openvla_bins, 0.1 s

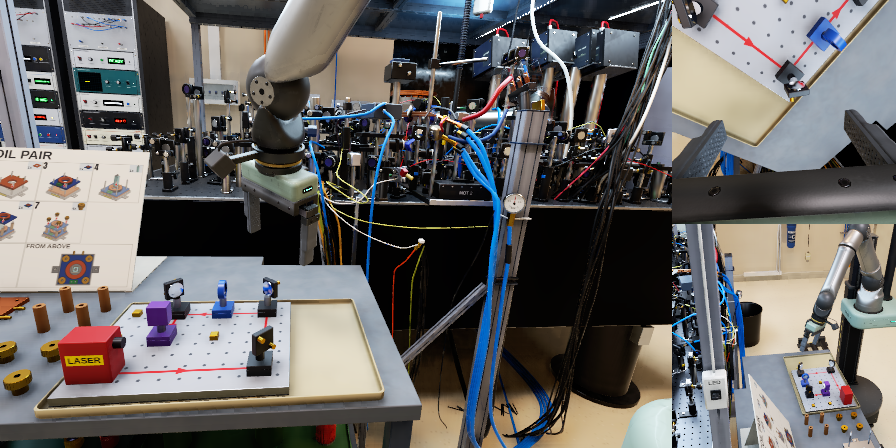R -89 24 532, -9 85 51, -76 -39 52, 110. Camera 334, 4 -96 -27

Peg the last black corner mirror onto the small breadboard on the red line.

128 128 127 128 128 128 254
